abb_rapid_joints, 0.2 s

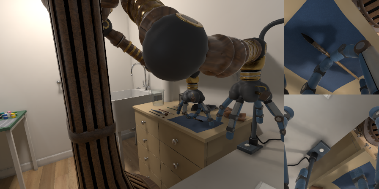R joints -64 -56 70 124 51 -95 -77, 369 -525 247, 0 0 -100, 0 100 0, 195, tips 0 -110 179, 109 0 179, 0 109 179, -110 0 179. L joints 0 52 -96 92 52 -87 93, 432 -214 177, 0 0 -100, -100 4 0, 1, tips 0 10 162, 127 0 170, 0 -11 161, -125 0 171. Torso joints 463. Base. Camera -218 -781 494, 48 86 -18, 86 -50 -7
T_ROB_R: MoveAbsJ [-63.9,-55.7,69.8,124.3,51.0,-94.7,-77.1], vmax, fine, tool0;
T_ROB_R: g_MoveTo 195.4;
T_ROB_R: Set_thumb [0.0,-109.7,178.9];
T_ROB_R: Set_index [109.4,0.0,179.0];
T_ROB_R: Set_middle [0.0,109.4,179.0];
T_ROB_R: Set_ring [-109.9,0.3,178.8];
T_ROB_L: MoveAbsJ [0.3,52.2,-95.7,92.0,51.9,-86.5,92.7], vmax, fine, tool0;
T_ROB_L: g_MoveTo 0.6;
T_ROB_L: Set_thumb [0.0,9.6,161.5];
T_ROB_L: Set_index [127.1,0.0,170.0];
T_ROB_L: Set_middle [-0.4,-10.7,161.3];
T_ROB_L: Set_ring [-125.2,-0.1,170.8];
Set_torso [463.0];
Set_base [0.0,0.0,0.0];

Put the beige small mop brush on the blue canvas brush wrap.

T_ROB_R: MoveAbsJ [-63.9,-55.7,69.9,124.4,51.0,-94.8,-77.1], vmax, fine, tool0;
T_ROB_R: Set_thumb [0.0,-109.6,178.9];
T_ROB_R: Set_ring [-109.9,0.4,178.8];
T_ROB_L: MoveAbsJ [-0.9,52.4,-96.1,90.5,52.0,-85.0,92.9], vmax, fine, tool0;
T_ROB_L: g_MoveTo 0.0;
T_ROB_L: Set_thumb [0.0,8.1,160.5];
T_ROB_L: Set_index [126.9,0.0,170.1];
T_ROB_L: Set_middle [-0.3,-7.9,159.5];
T_ROB_L: Set_ring [-125.1,-0.1,171.4];
